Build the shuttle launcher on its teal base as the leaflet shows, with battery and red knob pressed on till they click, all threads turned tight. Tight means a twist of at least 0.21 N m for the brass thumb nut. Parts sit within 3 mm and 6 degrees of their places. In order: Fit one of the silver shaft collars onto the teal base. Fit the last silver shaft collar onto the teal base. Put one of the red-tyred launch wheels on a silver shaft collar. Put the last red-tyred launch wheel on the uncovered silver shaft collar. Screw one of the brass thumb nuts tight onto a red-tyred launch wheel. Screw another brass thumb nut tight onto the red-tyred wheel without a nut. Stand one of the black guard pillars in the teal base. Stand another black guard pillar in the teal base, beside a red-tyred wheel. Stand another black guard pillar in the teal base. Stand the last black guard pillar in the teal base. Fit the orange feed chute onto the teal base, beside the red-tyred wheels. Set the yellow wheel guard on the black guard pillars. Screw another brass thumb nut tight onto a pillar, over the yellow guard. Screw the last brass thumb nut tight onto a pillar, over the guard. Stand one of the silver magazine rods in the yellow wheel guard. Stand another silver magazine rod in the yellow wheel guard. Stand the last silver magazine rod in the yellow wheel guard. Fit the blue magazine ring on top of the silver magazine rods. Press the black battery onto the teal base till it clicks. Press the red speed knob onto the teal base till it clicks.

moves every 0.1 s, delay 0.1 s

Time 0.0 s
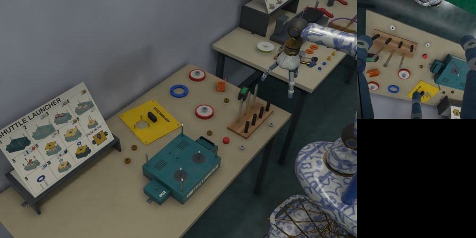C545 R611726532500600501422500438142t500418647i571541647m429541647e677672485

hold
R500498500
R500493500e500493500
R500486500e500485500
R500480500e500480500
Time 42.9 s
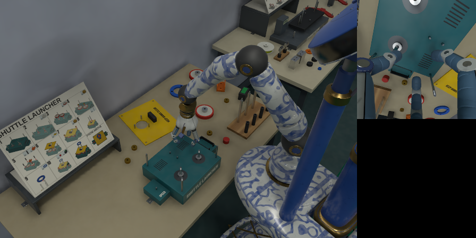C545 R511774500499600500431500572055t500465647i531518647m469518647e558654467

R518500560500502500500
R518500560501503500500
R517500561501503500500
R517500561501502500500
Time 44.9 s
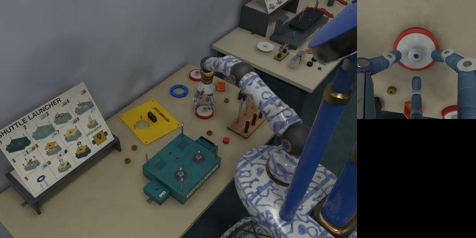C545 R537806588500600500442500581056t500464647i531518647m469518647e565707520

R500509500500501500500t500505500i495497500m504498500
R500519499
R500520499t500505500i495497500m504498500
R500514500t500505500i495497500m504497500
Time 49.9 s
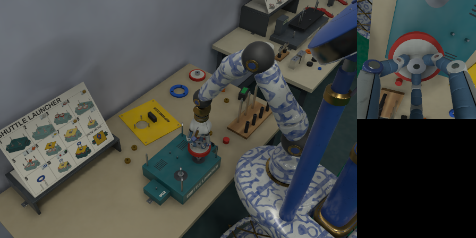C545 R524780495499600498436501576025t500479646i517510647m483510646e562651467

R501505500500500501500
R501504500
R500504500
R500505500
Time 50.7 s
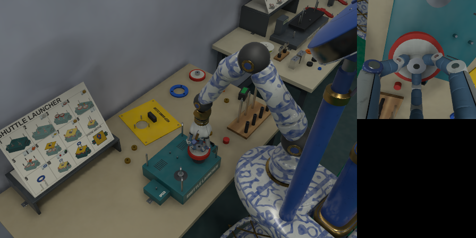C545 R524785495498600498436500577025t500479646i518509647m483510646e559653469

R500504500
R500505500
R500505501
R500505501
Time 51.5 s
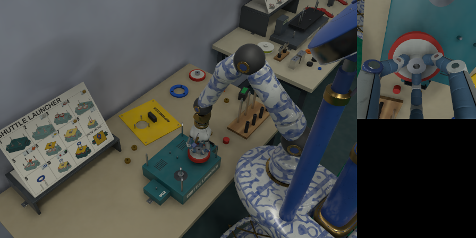C545 R524790495498600498436500576025t500479646i518509647m483510646e556656472

R500505500
R500505500
R500505500
R500504500
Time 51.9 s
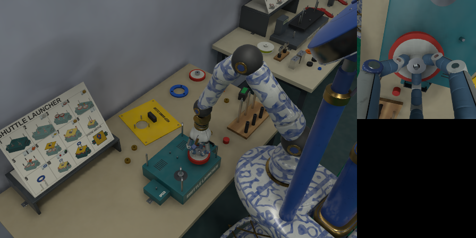C545 R524793495498600498436500576025t500479646i518509647m483510646e555658473

R500504501
R500503501
R500499500
Rt501516492i479487488m518492490
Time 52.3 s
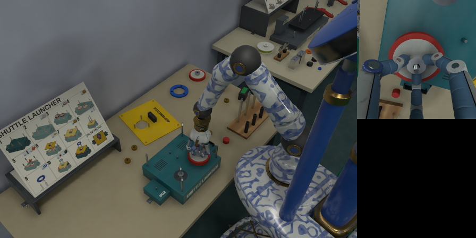C545 R524794495498600498436500576024t500479646i518509647m483510646e554659474

hold
hold
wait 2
Rt501516493i479488488m517492491
Rt500508497i490494495m509496496
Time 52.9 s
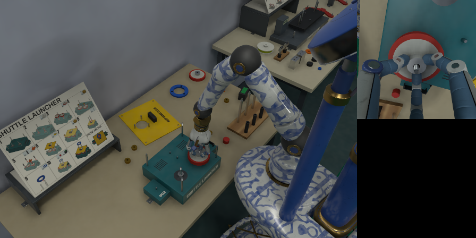C545 R524794495498600498436500577025t500479646i518509647m483510646e554659474

Rt500499500i500499500m501500500
R500499501i501500500m499500500
R500497500t500499500i501501500m499501500
R500490500t500499500i501501500m498501500
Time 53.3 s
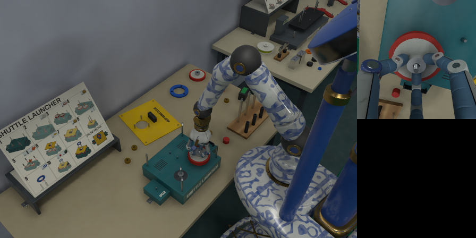C545 R524793495498600498436500577028t500477647i520510647m481511646e554659474

R500481500t500497499i502502499m498502499
R500473500t500494500i506504500m495503500
R500470499t500495500i505504499m495503500
R500475500m496502501
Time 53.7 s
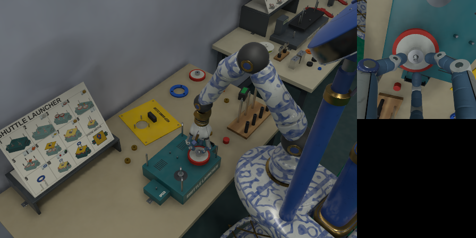C545 R524784495497600498436500577037t500473646i523513647m478513646e559654470

R500484500
R500492500
hold
hold
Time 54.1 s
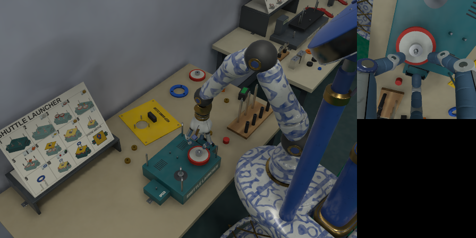C545 R524778495497600498436500577042t500471647i525515646m476514647e564650467

hold
B502498500
B509493500
B518486500
B525479500
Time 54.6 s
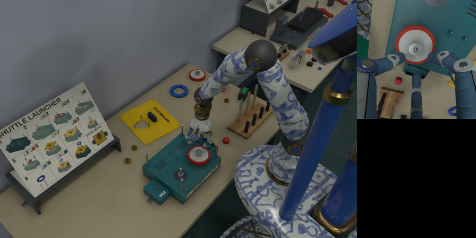C545 R524778497498600498436500577042t500471647i525515646m476514647e564650469

B532473500
B536469500
B538468500
B539468500
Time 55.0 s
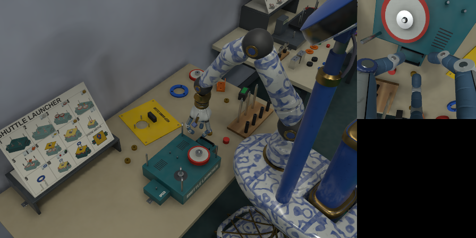C545 R525778515498600498436500577042t500471647i525515646m476514647e564650486

B536470500
B531474500
B524480500
B515487500
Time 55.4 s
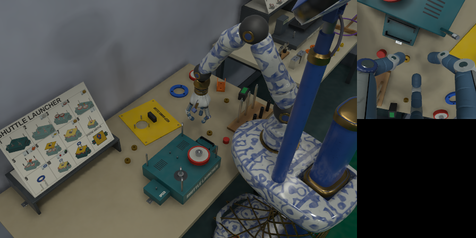C545 R525778536498600498436500577042t500471647i525515646m476514647e565650507

B507494500
B506499500
B513500500
B521500500
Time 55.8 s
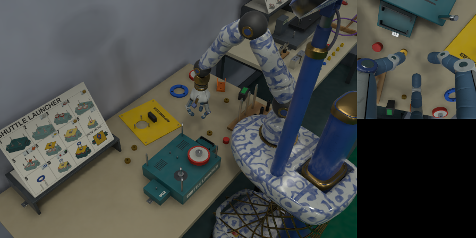C545 R524778542498600498436500577042t500471647i525515646m476514647e563650514

B529500500
B534501500
B537501500
B538500500
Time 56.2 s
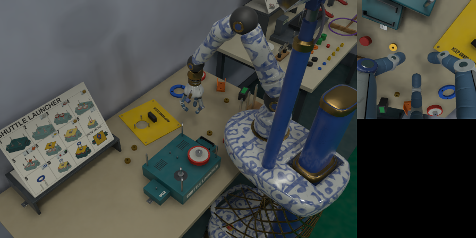C545 R517778551498600498436500577042t500471647i525515646m476514647e557650522

B537500500
B533500500
B528500500
B521500500
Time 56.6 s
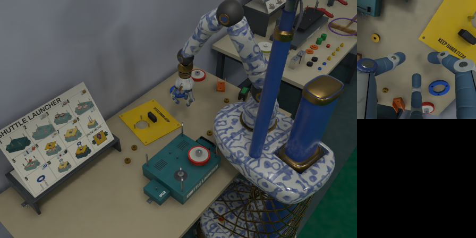C545 R507778564498600498436500577042t500471647i525515646m476514647e547650535

B512500500
hold
hold
hold
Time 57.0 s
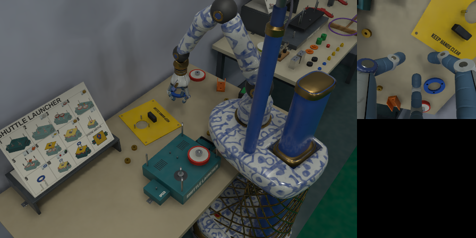C545 R503778568498600498436500577042t500471647i525515646m476514647e543650540

hold
R503500509t500495500i505502500m495503500
R506500520t500493500i506503500m493504500
R509500534
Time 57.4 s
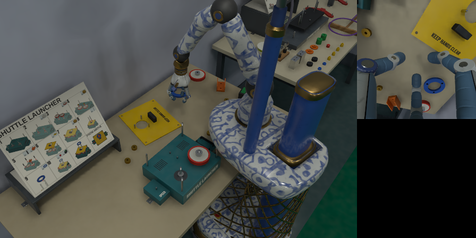C545 R504778570498600498436500576043t500470647i526515646m475515647e543650540

R511499545
R513500554
R515500558
R516500559
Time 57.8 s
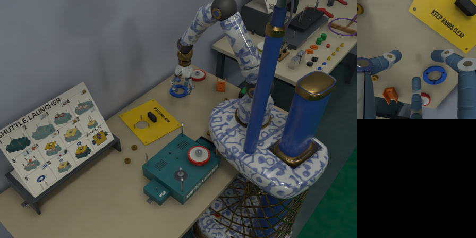C545 R509778589498600498436500577056t500464647i531518646m469518647e544653550

R516500559501501499500
R516500560
R515500559
R515500559
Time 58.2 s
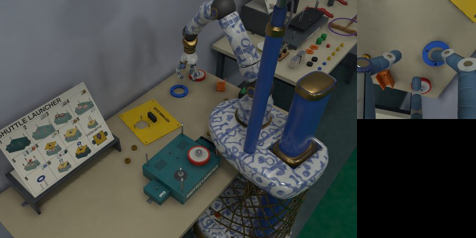C545 R516778615499600498436501577056t500464647i531518646m469518647e546660564

R515500559502500500500
R515501559
R515504558
R514514555
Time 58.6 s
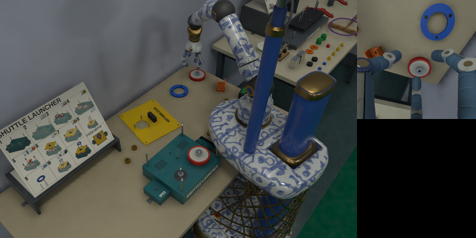C545 R523778642500600498436501577056t500464647i531518646m469518647e548672578

R512525548
R509537537
R507544527502500500500
R504542519
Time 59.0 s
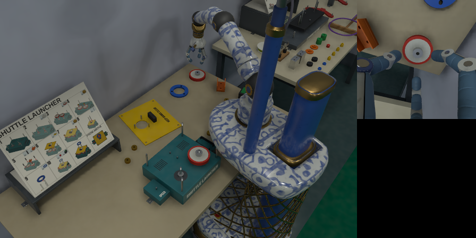C545 R529788663500600498436502577056t500464647i531518646m469518647e551693593

R502534513
R500524507
R500516503
R500508501
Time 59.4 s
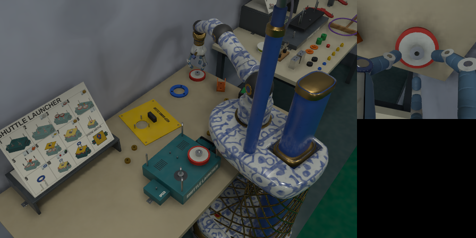C545 R531803669500600499436501577056t500464647i531518646m469518647e552710598

R499502500
hold
hold
R500505499500501500500t500503500i498499500m502498500
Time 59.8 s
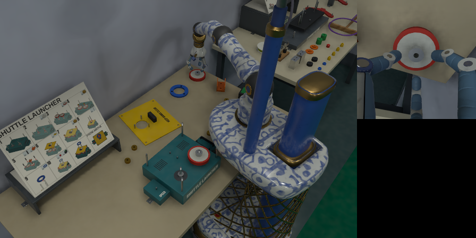C545 R531805669500600500436500577056t500464647i531518646m469518647e552711598

R500512498t500505500i496498500m504497500
R500515499
R500516499501500500500t500505500i496498500m505498500
R500513499t500505500i496498500m505498500
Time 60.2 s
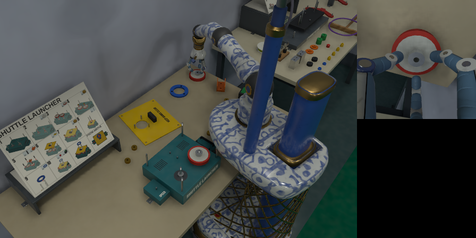C545 R531810669500600499437500577049t500468646i528516646m472516647e552714598

R500508500t500505500i496498500m505498500
R500504500t500505500i496498500m504497500
Rt500505500i496498500m504497500
Rt500505500i496498500m504497500
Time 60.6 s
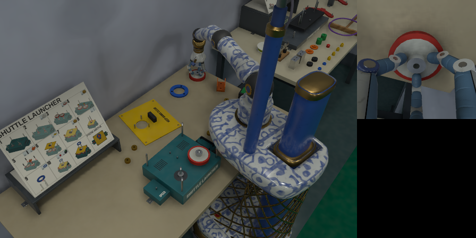C545 R531814669500600500437500578036t500475646i523514646m477513647e552717598

Rt500505500i496498500m504498500
Rt500500501i496498500m505498500
Rt500499500i496498500m505498500
Rt500502499i500499500m501499499
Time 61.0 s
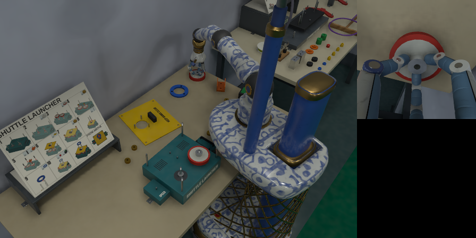C545 R531814669500600500437500577029t500478647i520512647m481511647e552716598

Rt500508497i492495497m509495496
R500500500t500514494i485491492m516491491
Rt500517492i480489488m521488488
Rt500514494i483491491m518490490
Rt500511496i487494494m514492493
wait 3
R500490498
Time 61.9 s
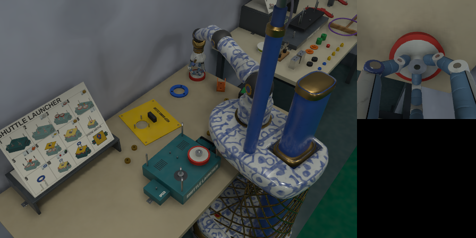C545 R531814669500600500437500577025t500480646i518510646m482511646e552717598

R499480493
R497468483t500511495i485493493m515491492
R496458473t500513494i483492492m517490491
R496452467t500515493i481491490m519489489
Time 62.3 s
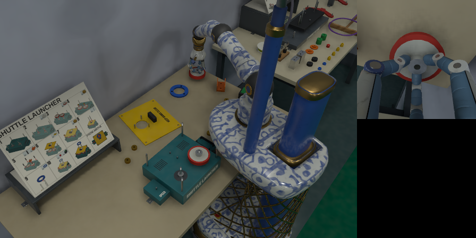C545 R530806665500600501437499578025t500480646i518510646m482511646e551705596

R495449463t500515492i480491489m520488488e494441471
R494450459
R494455456t500515493
R494461450498499499500
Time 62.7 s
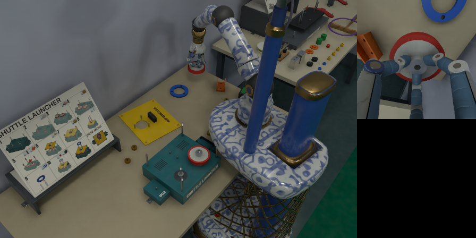C545 R528785649499600502437498578024t500481646i518511646m482511646e549678583

R493468445
R492478442
R492486440
R492493439
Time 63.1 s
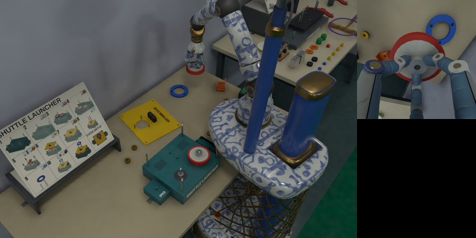C545 R524771622500600501436499577024t500481646i518511646m482511646e551656561

R491497437
R490498437
R490499437499499500500
R489499438
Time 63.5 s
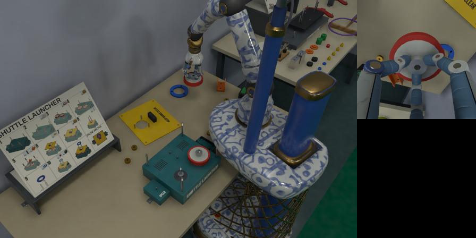C545 R520770598500600501436499577024t500481646i518511646m482511646e552649550

R487499439m520489489
R486499439499500499500
R486499439
R485499439
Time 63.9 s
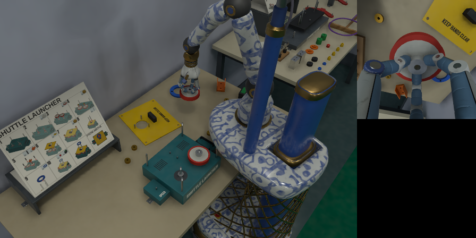C545 R515770570500600501436499576024t500481646i518511646m482511646e554644536

R484500440499499500500
R483500440
R483500439
R486501439
